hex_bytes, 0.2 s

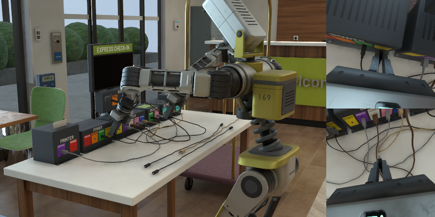R 18 407 1871, -44 87 24, 49 0 87, 11. L -227 469 1802, -43 87 24, 49 0 87, 10. Base. Camera 523, 0 20 98, 100 0 0

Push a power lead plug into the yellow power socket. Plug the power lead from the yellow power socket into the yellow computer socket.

800800800800800800FFF83380382C809819801FFF800800800
